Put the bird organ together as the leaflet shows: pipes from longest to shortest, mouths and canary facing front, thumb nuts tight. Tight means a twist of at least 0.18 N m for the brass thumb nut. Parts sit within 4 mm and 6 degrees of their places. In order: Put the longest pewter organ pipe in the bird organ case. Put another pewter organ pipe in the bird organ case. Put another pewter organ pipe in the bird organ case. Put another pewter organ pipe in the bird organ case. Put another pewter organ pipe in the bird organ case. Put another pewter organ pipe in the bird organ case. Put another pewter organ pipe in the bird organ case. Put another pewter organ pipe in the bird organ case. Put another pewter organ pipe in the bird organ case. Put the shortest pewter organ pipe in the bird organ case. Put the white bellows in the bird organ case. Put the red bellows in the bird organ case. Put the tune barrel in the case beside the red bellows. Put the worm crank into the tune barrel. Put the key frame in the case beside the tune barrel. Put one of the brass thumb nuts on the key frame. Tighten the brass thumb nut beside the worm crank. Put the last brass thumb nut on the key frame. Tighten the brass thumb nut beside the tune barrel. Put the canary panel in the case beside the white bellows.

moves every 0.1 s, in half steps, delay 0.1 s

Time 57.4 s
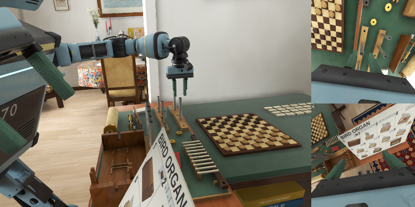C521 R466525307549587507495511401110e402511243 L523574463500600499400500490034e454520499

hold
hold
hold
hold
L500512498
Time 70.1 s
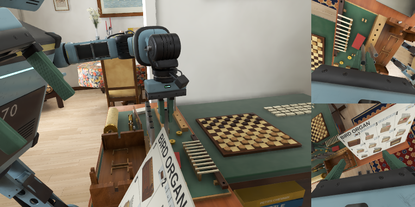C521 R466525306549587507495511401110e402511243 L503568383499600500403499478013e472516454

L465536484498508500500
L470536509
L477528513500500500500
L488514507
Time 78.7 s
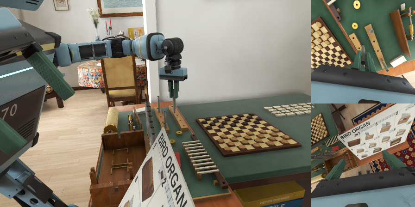C521 R466525306549587507495511401110e402511243 L516574456500600499413501550012e452521503

L489492393500476500500
L489492393498478500500
L487492393498478500500
L487494393500478500500
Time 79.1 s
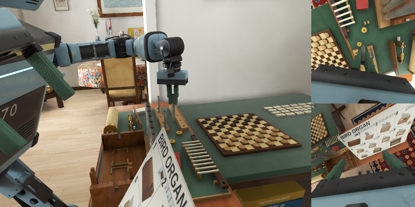C521 R466525306549587507495511401110e402511243 L513572432500600499406501534012e460520492

L487492395500478500500e533488432
L487492395500478500500
L487492395500476500500
L485494393498476500500
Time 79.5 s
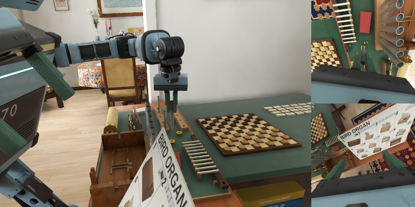C521 R466525306549587507495511401110e402511243 L510571409500600500402500517012e467519477

L485494393498478500500
L483496395500478500500
L479498395500478498500
L475502397500478498500
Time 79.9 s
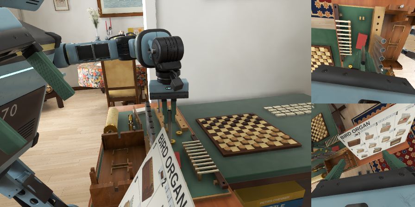C521 R466525306549587507495511401110e402511243 L506570386500600500400500500012e471518458

L473506401500478500500
L469520436500484500500
L465536480
L470538509498498500500
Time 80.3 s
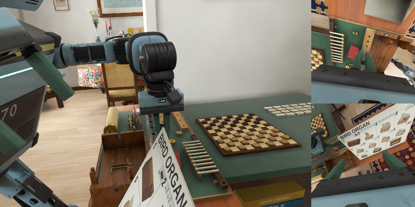C521 R466525306549587507495511401110e402511243 L500572369500600501401500487012e472519441

L475530515
L486516509
hold
hold
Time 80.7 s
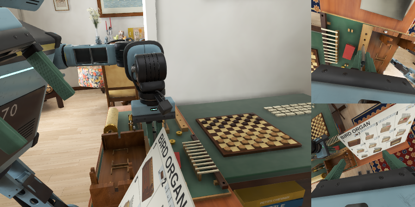C521 R466525306549587507495511401110e402511243 L495578371500600500401500486012e472522446

hold
L500502500
L500504500
L498508500
L498510502
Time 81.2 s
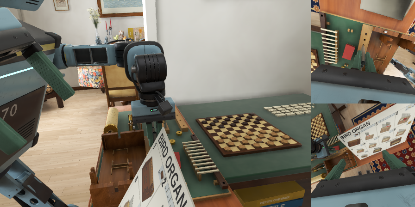C521 R466525306549587507495511401110e402511243 L495578371500600500401500486012e472523446

L498512502
L500512500
L500510500
L500512500
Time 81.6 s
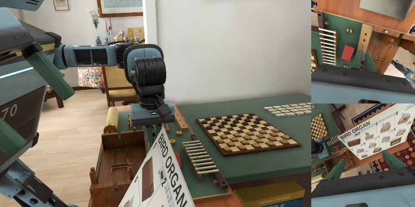C521 R466525306549587507495511401110e402511243 L494581371500600500401500486012e472524446

L500512500
L500512500
L500510500
L500510500
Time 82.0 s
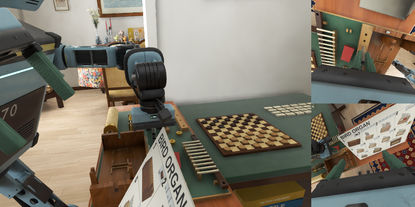C521 R466525306549587507495511401110e402511243 L494583371500600500401500486012e472525446

hold
hold
hold
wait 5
L500500500500500500513
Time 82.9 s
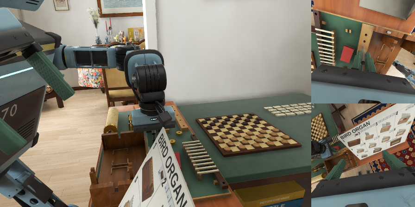C521 R466525306549587507495511401110e402511243 L494585371500600500401500486012e472526446

hold
hold
hold
L500494500
L500476500
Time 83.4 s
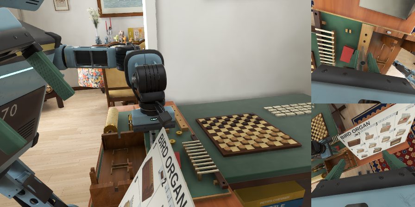C521 R466525306549587507495511401110e402511243 L494585371500600500401500486025e472526446

L500456502
L502436504
L505428516500496500509
L518438549500488500500
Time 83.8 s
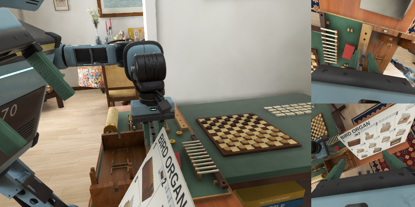C521 R466525306549587507495511401110e402511243 L495576371500600500401500486025e472521446

L528454581500482500500
L531470598500480500500
L529480604500478500500
L523488605500478500500
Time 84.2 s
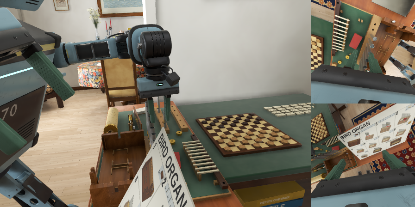C521 R466525306549587507495511401110e402511243 L499566384501600499403500476034e471516459

L517496607500478502500
L509506609502478502500
L503514608502478500500
L499518608500478500500
